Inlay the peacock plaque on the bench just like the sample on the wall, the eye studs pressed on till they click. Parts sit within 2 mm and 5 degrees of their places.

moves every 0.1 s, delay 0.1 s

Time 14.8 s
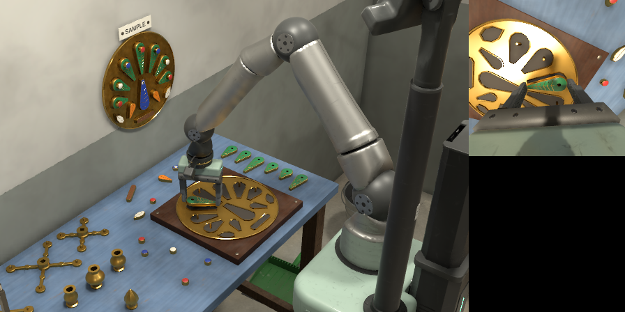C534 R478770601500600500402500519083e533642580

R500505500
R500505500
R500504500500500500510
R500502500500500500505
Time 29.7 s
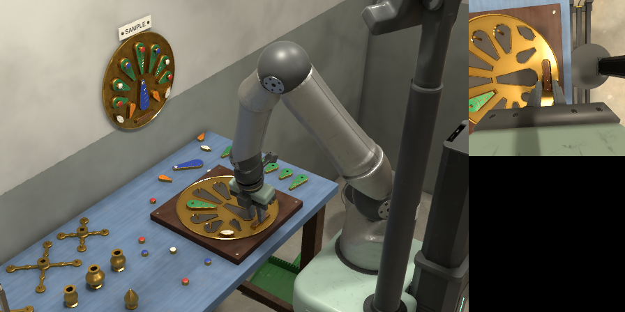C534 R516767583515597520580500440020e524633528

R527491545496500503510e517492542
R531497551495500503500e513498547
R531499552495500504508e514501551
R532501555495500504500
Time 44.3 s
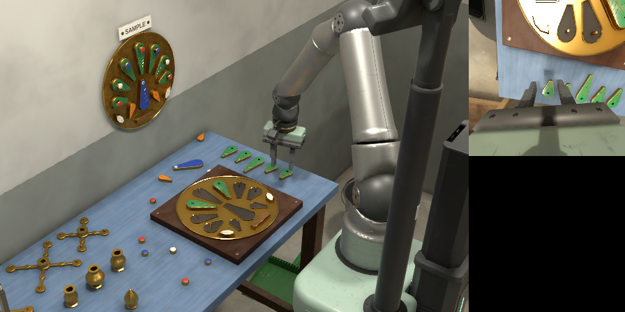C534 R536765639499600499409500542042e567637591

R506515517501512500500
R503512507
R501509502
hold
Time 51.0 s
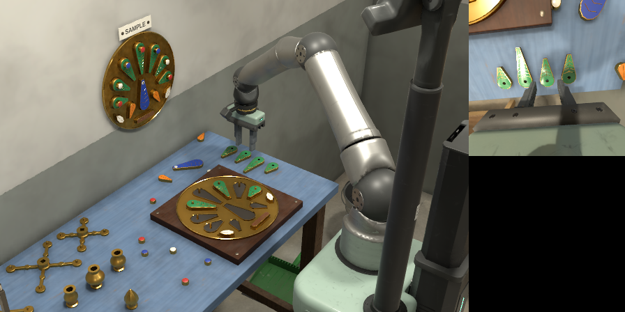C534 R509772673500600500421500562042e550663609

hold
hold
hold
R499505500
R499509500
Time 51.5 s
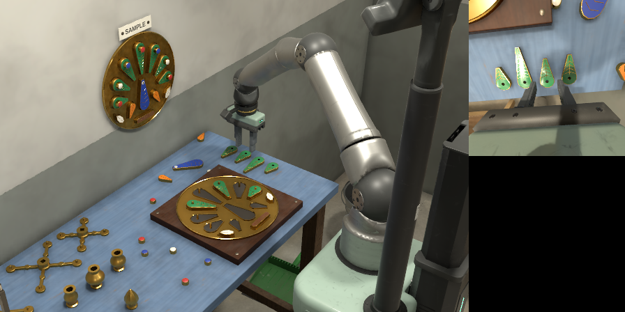C534 R509772673500600500421500562042e550663609

R499512499
R500512499
R500509500
R500506500
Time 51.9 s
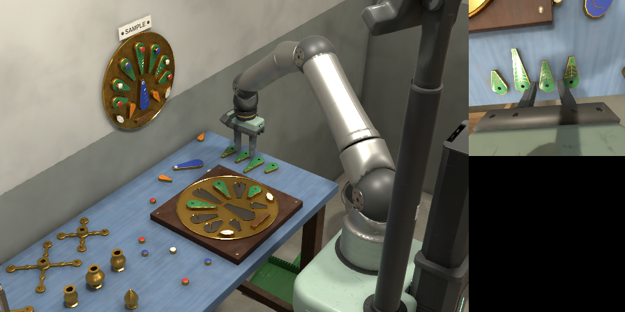C534 R509777673500600500421500562042e549666610

R500503500
R500502500499500500460
R500501500500500500460
R500500500500500500490
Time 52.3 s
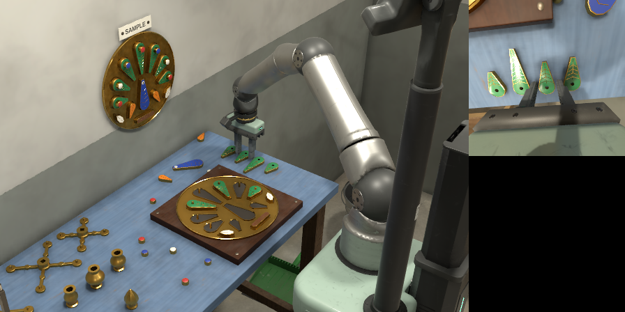C534 R509779673500600500421500562033e549667611

R500500500500500500490
R500499500500500500490
R500494500
R500487499
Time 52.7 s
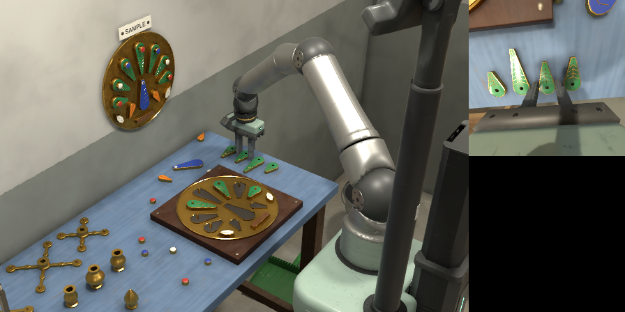C534 R509779673500600500421500562033e549667611

R499478494500498500500
R498472486500495500500
R497473471500489500500
R496480456500484500500
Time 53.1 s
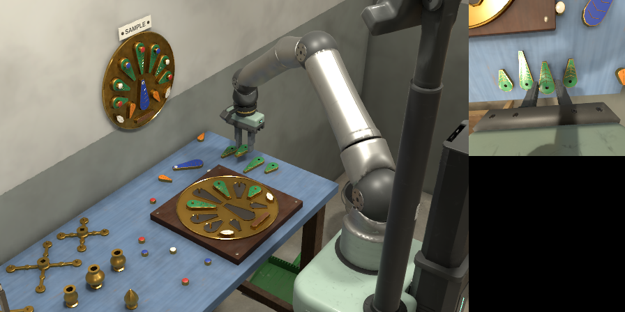C534 R509770670500600500419500559033e550660607

R495488445500480500500
R494496439499477500500
R494500439499477500500e499476475
R494501442499478499500
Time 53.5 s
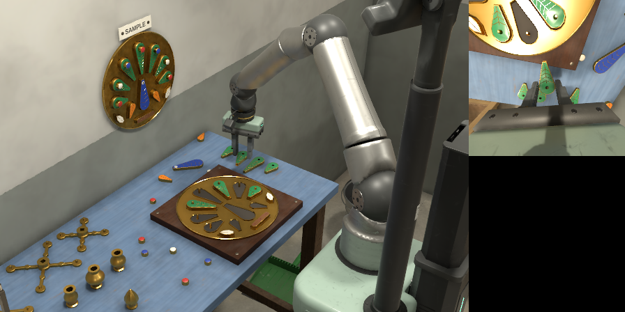C534 R506764647500600501405500532033e552646596

R495503452500482499500
R497505465500487500500
R498506480499493500500
R499505493
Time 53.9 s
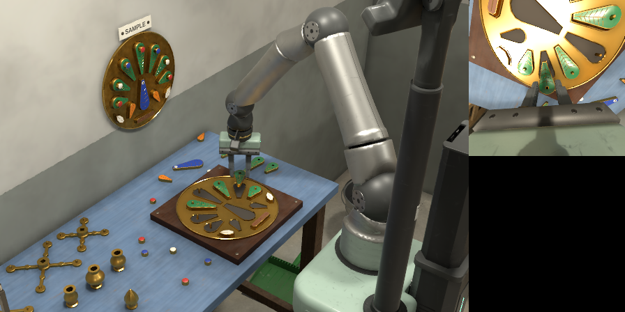C534 R504766626500600501400500505033e551639588

hold
R500500500
hold
hold
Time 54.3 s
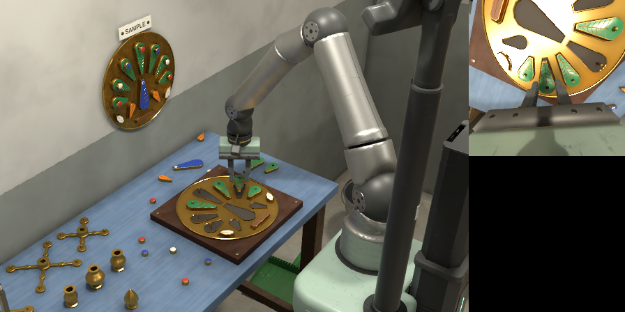C534 R504767624500600500400500503033e550640588

hold
R500501500
R500503500
R500505500
R500505500
R500505500
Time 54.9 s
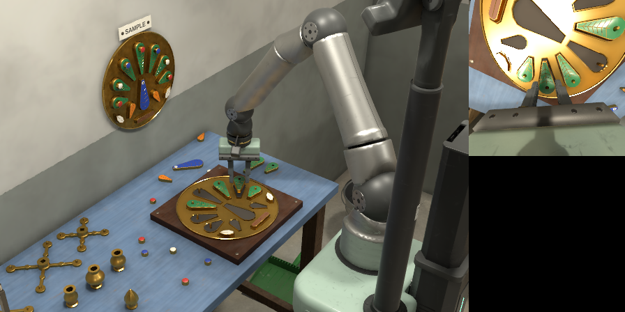C534 R504769624500600500400500504033e550640589

R500505499
R500505500
R500505500
R500504500
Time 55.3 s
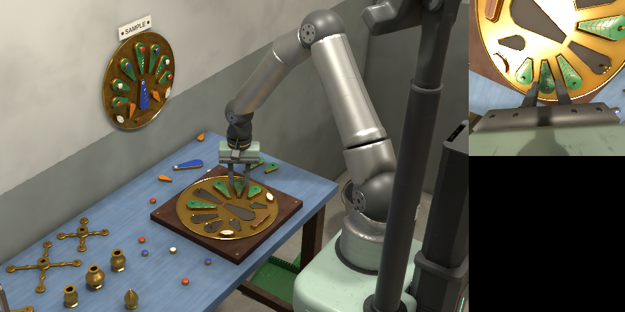C534 R504771624501600500400501503033e549642590

R500504500500500500510
R500502500500500500505
hold
hold
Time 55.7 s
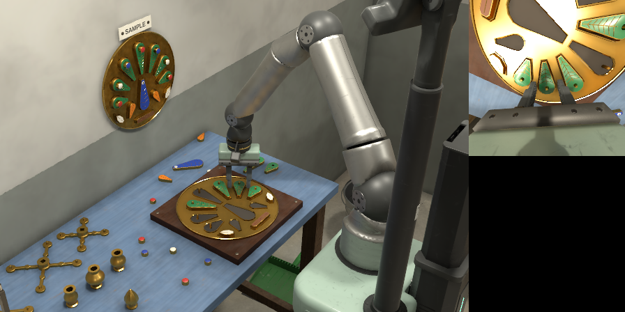C534 R504773624500600500400500503038e548642591

hold
hold
R500494500
R499488502500501500500
R494481508500506501500
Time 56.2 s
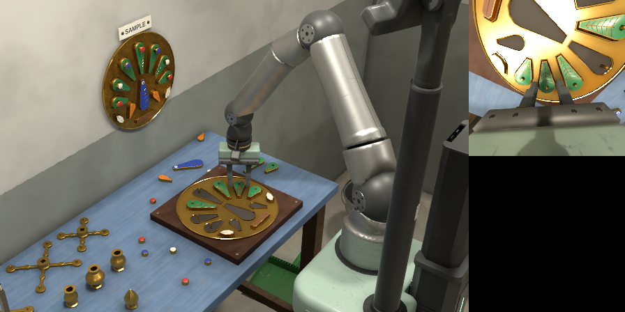C534 R504771624501600500400501504038e549642590

R487478515500514500500
R476483525500524500500
R467491535500533500507
R464498542500538500500
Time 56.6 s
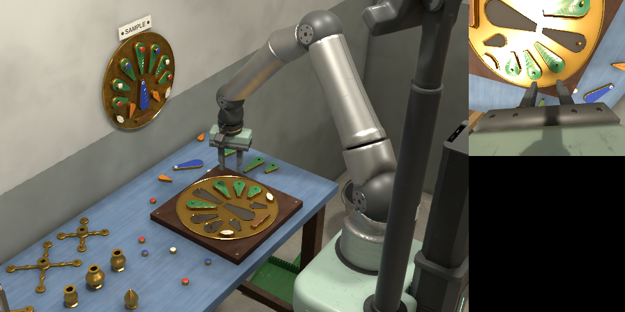C534 R496763632500600500405500531039e547641589

R462502543500540500503
R462508543500540500500
R463513541500538500500
R470517533501531500500
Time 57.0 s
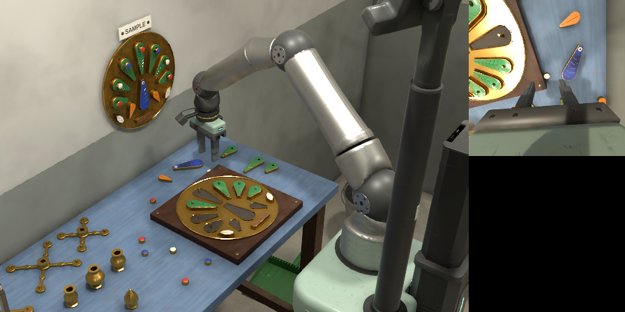C534 R479765652500600499440501580048e534656595

R478518524501522500500
R488515514501512501500
R496511506501505501500
hold
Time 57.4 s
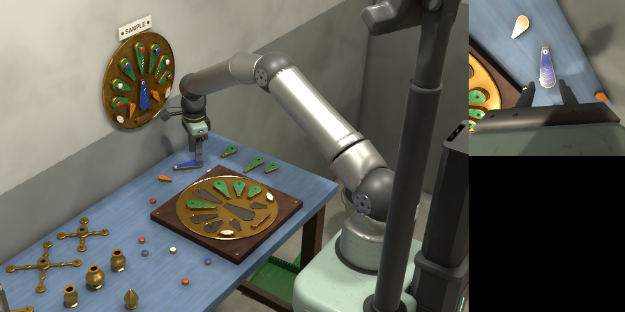C534 R471772661500600500466500594048e525672600

R500502500500500500500
hold
hold
R500504500
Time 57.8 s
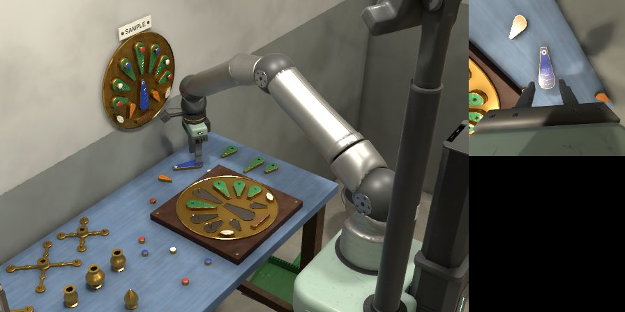C534 R471772661500600500466500594048e525673600

R499508500
R499512500
R500512500
R500509500
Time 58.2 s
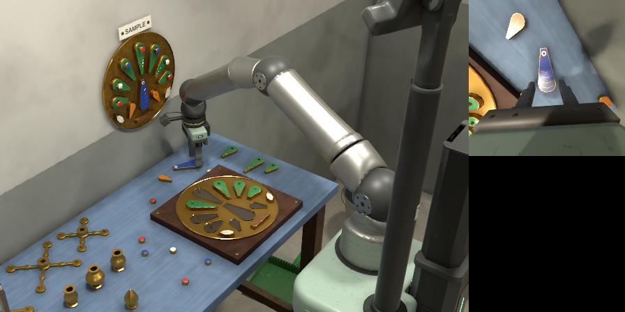C534 R471776661500600500466500594048e524675601

R500506500
R500503500
R500501500500500500460
R500500500500500500460
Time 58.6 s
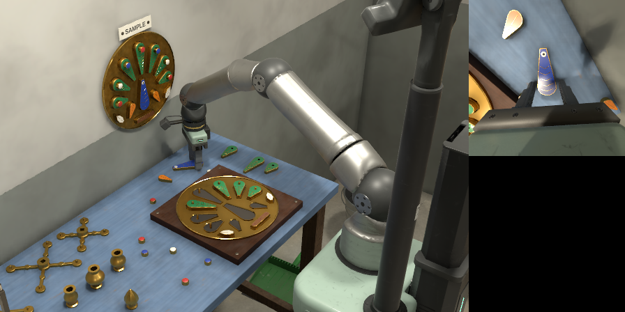C534 R471779661500600500466500594047e524676601

R500500500500500500462
hold
R500499500
R500494500
R501487499500501500500
R503477495500503500500
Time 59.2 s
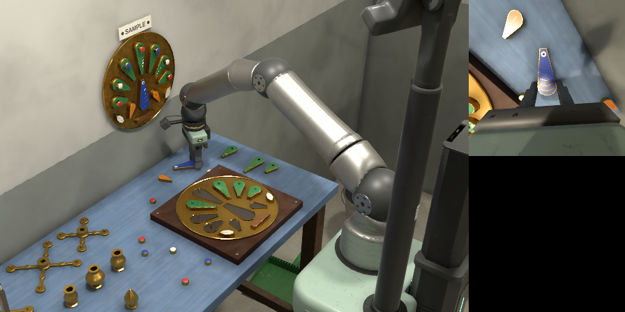C534 R471778661500600500466500594038e524676601

R507472488500505500500
R514473474500511500500
R521479460500517500500
R526487451500520500500
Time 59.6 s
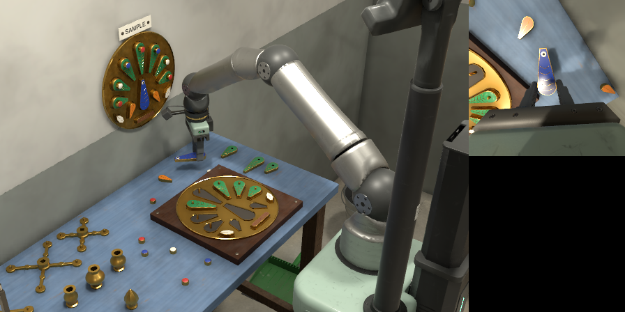C534 R475767655500600500476500597038e527663596

R530495446499522499500
R531499444499523499500
R530500444499523500500
R531499445500523500500
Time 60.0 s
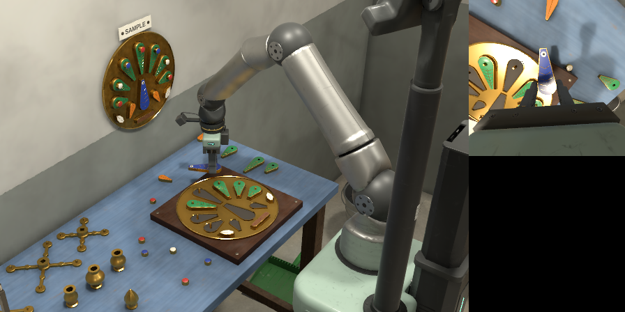C534 R487764631500600500509500600038e532645581

R531500445500524499500
R529502445499523500500
R528505449499521500500
R523508459499518499500
